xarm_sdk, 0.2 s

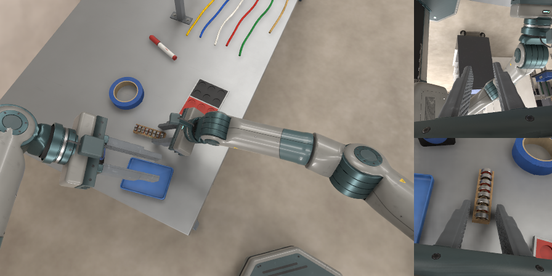R 731 365 20, 37 60 -71, 85 -53 0, 42. L 552 369 277, -22 -72 -65, 96 -29 0, 34. Camera 375 289 851, 35 -7 -93, -24 -97 -1
right.set_servo_cartesian([731.2, 365.4, 20.5, -179.9, -44.9, 58.0])
right.set_gripper_position(282)
left.set_servo_cartesian([552.1, 368.8, 276.9, -179.9, 49.3, 73.1])
left.set_gripper_position(229)

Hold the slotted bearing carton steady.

right.set_servo_cartesian([730.2, 364.4, 39.8, -180.0, -44.9, 58.1])
left.set_servo_cartesian([552.2, 368.9, 276.9, -179.9, 49.2, 73.1])
